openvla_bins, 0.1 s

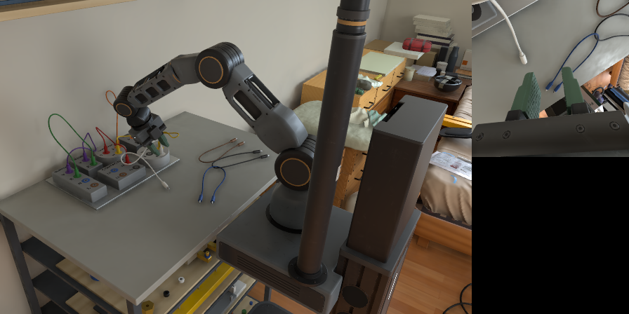R -247 -33 1291, 35 68 64, 64 -68 37, 31. Base. Camera 772, 4 -86 -50

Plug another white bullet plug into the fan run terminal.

128 135 128 101 136 127 84 128 128 128
